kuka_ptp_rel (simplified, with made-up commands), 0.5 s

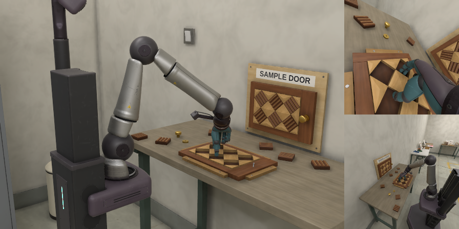R joints 14 18 -19 110 53 56 -108, 462 -97 828, 0 1 -100, 71 70 1, 61, tips 15 9 125, 24 85 126, 7 85 125, -10 40 65, -22 39 59. Torso joints 495. Base. Camera -620 -1150 1377, 61 75 -26, 78 -63 0

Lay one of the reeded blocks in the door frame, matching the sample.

PTP_REL {A1 -1.50, A2 -2.93, A3 -0.21, A4 -2.39, A5 -3.31, A6 2.23, A7 5.92}
GRIP(68.8)
SET_thumb({thumb_x -0.1, thumb_y -4.7, thumb_z 0.0})
SET_index({index_x 0.1, index_y 3.3, index_z 0.0})
SET_middle({middle_x 0.0, middle_y 4.5, middle_z 0.0})
